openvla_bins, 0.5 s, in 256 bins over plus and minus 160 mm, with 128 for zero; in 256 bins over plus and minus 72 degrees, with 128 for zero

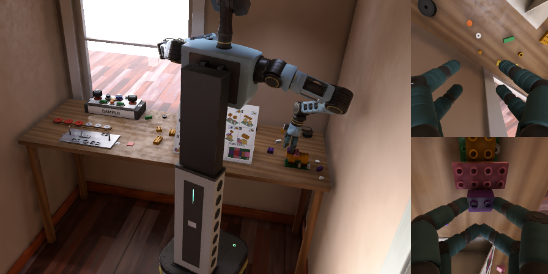R 423 51 1942, -20 85 49, -17 46 -87, 24, tips 19 -19 130, 19 22 131, -19 5 125, -19 -4 125. L 79 -344 2144, -5 86 51, -92 16 -37, 47, tips 19 31 131, 19 -32 131, -19 -31 131, -19 31 131. Base. Camera 1904, 5 -86 -50

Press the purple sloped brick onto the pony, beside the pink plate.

129 132 130 128 128 128 21 128 128 128 128 128 128 128 128 128 128 128 128 128 128 128 128 128 128 108 128 128 128 128 128 128 128 128 128 128 128 128 128 128 128
